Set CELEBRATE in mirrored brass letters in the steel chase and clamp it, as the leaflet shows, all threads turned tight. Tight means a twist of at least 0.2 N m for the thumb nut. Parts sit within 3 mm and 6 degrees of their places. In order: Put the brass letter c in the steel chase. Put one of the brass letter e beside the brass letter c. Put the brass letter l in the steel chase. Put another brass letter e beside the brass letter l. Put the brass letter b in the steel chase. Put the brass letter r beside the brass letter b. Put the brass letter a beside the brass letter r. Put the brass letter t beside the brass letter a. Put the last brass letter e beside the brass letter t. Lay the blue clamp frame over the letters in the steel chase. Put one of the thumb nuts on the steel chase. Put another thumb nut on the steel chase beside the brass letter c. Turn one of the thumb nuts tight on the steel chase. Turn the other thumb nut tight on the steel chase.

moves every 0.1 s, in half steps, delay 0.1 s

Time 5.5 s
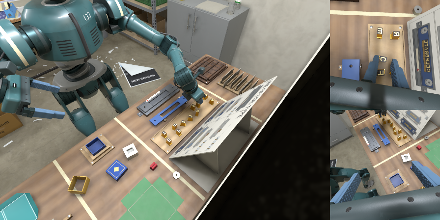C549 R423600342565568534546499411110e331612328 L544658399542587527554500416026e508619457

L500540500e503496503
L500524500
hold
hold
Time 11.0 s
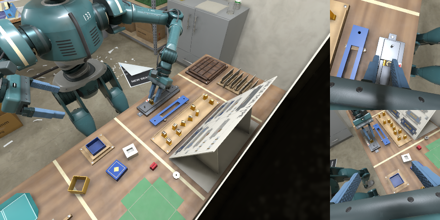C549 R423600343566568534546499411110e331612328 L488657398464585461427500568026e515602495

L539492401487500511500
L540498399485500512500
L540498399485500512500
L540498399485500512500
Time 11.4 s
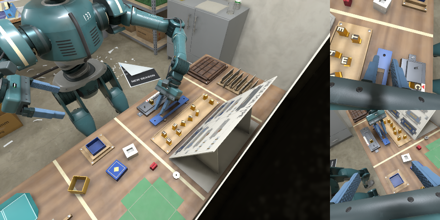C549 R423600342565568534546499411110e331612328 L496655377456577454427499569026e516607479

L540498399485498512500
L539498401487498511500
L539498406487500509500
L527508432490500506500
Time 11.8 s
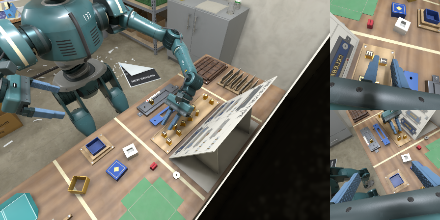C549 R423600343565568534546499411110e331612328 L505654355449568447427499569026e512611459

L517516459495498504500
L509512484
L502504495
hold
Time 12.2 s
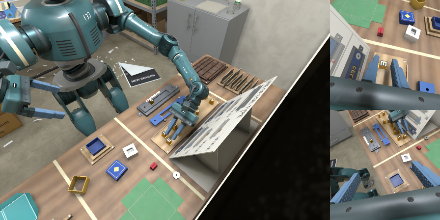C549 R423600342565568534546499411110e331612328 L508656347448564444427499568026e507613446

hold
L500518500499502498500
L498536501497502499500
L498542501
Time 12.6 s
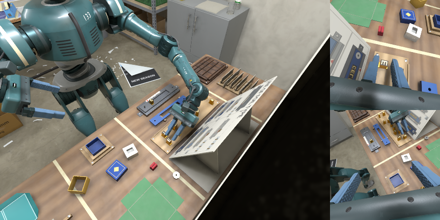C549 R423600342565568534546499411110e331612328 L507659347448565444427500569026e507613446

L501536502
L500520500
L499508498
hold
